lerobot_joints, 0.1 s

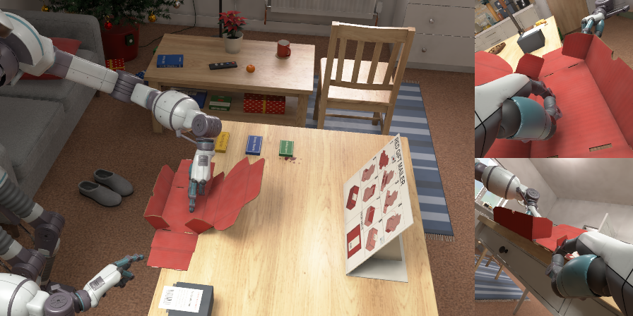R joints 10 22 12 102 105 -54 -81, 562 -272 712, 46 55 -70, 51 48 71, 0, tips 44 96 117, 41 136 150, 7 50 80. L joints 68 34 -48 87 83 -70 -43, 713 83 778, -10 -8 -99, -22 97 -6, 0, tips 44 -95 117, 40 -136 150, 7 -50 80. Torso joints 450. Base. Camera 1028 -1320 2161, -9 76 -64, 99 13 2
{"right_j1.pos": 10.2, "right_j2.pos": 22.1, "right_j3.pos": 12.1, "right_j4.pos": 101.7, "right_j5.pos": 105.2, "right_j6.pos": -54.1, "right_j7.pos": -81.1, "right_grip.pos": 0, "right_thumb_x.pos": 44.5, "right_thumb_y.pos": 95.6, "right_thumb_z.pos": 117.4, "right_index_x.pos": 40.6, "right_index_y.pos": 135.7, "right_index_z.pos": 149.9, "right_middle_x.pos": 7.5, "right_middle_y.pos": 50.1, "right_middle_z.pos": 80.1, "left_j1.pos": 67.8, "left_j2.pos": 34.1, "left_j3.pos": -47.9, "left_j4.pos": 87.5, "left_j5.pos": 82.9, "left_j6.pos": -70.0, "left_j7.pos": -42.7, "left_grip.pos": 0, "left_thumb_x.pos": 44.2, "left_thumb_y.pos": -95.4, "left_thumb_z.pos": 117.5, "left_index_x.pos": 40.0, "left_index_y.pos": -135.9, "left_index_z.pos": 149.7, "left_middle_x.pos": 7.5, "left_middle_y.pos": -50.2, "left_middle_z.pos": 80.2, "t1.pos": 450.1, "forward.pos": 0.0, "left.pos": 0.0, "turn_left.pos": 0.0}

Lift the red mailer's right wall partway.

{"right_j1.pos": 14.6, "right_j2.pos": 17.6, "right_j3.pos": 13.0, "right_j4.pos": 93.6, "right_j5.pos": 109.4, "right_j6.pos": -57.0, "right_j7.pos": -93.0, "right_grip.pos": 0, "right_thumb_x.pos": 44.6, "right_thumb_y.pos": 96.0, "right_thumb_z.pos": 118.0, "right_index_x.pos": 40.6, "right_index_y.pos": 135.7, "right_index_z.pos": 149.9, "right_middle_x.pos": 7.4, "right_middle_y.pos": 50.2, "right_middle_z.pos": 80.1, "left_j1.pos": 68.9, "left_j2.pos": 33.6, "left_j3.pos": -50.2, "left_j4.pos": 86.9, "left_j5.pos": 79.4, "left_j6.pos": -71.3, "left_j7.pos": -40.5, "left_grip.pos": 0, "left_thumb_x.pos": 44.7, "left_thumb_y.pos": -96.2, "left_thumb_z.pos": 117.1, "left_index_x.pos": 36.2, "left_index_y.pos": -117.3, "left_index_z.pos": 155.0, "left_middle_x.pos": 7.4, "left_middle_y.pos": -50.4, "left_middle_z.pos": 79.9, "t1.pos": 449.4, "forward.pos": 0.0, "left.pos": 0.0, "turn_left.pos": 0.0}
